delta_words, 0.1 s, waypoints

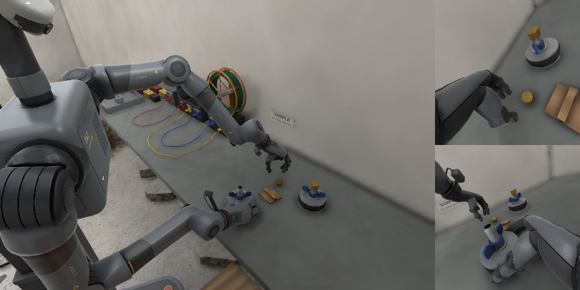R 44 716 640, 6 55 83, 100 -1 -7, 89, tips 16 -8 123, 28 96 125, 6 98 125, -14 43 56. L 206 693 801, 0 100 1, -100 0 -8, 41, tips 17 -18 124, 26 -75 124, 6 -75 124, -13 -40 67. Base. Camera 1595, -3 57 82, 100 6 0

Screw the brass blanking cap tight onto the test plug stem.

R down 1 tipleft 1 close 14t502530503i498483502m498485500r500500500 L right 4 down 25 near 37 tipaway 0 close 1t500500500i500499500m500500501r500500500 B500500500
